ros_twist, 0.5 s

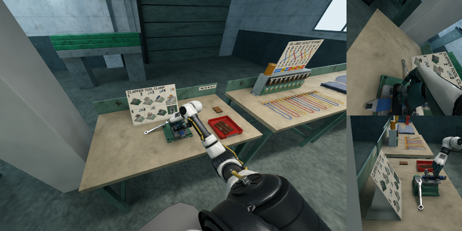R 527 -362 993, 16 -15 -98, 65 76 -1, 15, tips 15 26 124, 15 68 125, 6 43 74, -10 40 66, -22 39 60. Base. Camera 63 -50 1568, 65 -41 -65, -53 -85 0

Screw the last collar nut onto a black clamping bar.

twist: {linear: {x: 0.000, y: -0.002, z: 0.000}, angular: {x: 0.00, y: 0.00, z: 0.00}}
gripper: {position: 0.000}
thumb: {thumb_x: 0.001, thumb_y: 0.023, thumb_z: -0.004}
index: {index_x: 0.003, index_y: -0.026, index_z: -0.005}
middle: {middle_x: -0.001, middle_y: 0.001, middle_z: -0.003}
ring: {ring_x: 0.000, ring_y: 0.000, ring_z: -0.004}
little: {little_x: 0.001, little_y: 0.000, little_z: -0.004}
cmd_vel: {linear: {x: 0.000, y: 0.000}, angular: {z: 0.000}}
